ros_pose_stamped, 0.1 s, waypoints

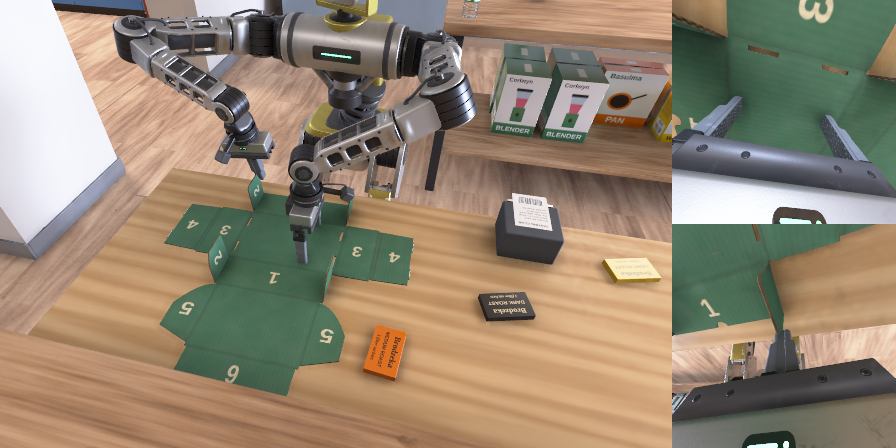R 289 -144 59, -18 12 -98, 7 -99 -13, 0. L 429 39 15, 0 0 -100, 100 9 0, 110. Base. Camera 1070 307 711, -69 -22 -68, -31 95 0
right_pose: {position: {x: 0.2891, y: -0.1445, z: 0.0591}, orientation: {x: -0.993, y: -0.038, z: 0.087, w: 0.062}}
right_gripper: {position: 0.0000}
left_pose: {position: {x: 0.4290, y: 0.0387, z: 0.0148}, orientation: {x: -0.674, y: -0.738, z: 0.000, w: 0.000}}
left_gripper: {position: 0.1098}
base: {forward: 0.0000, left: 0.0000, turn_left: 0.000}

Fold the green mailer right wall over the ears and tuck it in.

right_pose: {position: {x: 0.3330, y: -0.1393, z: 0.0887}, orientation: {x: -0.993, y: -0.043, z: 0.089, w: 0.063}}
left_pose: {position: {x: 0.4284, y: 0.0389, z: 0.0038}, orientation: {x: -0.674, y: -0.739, z: 0.000, w: 0.001}}
left_gripper: {position: 0.1100}
base: {forward: 0.0000, left: -0.0001, turn_left: 0.000}
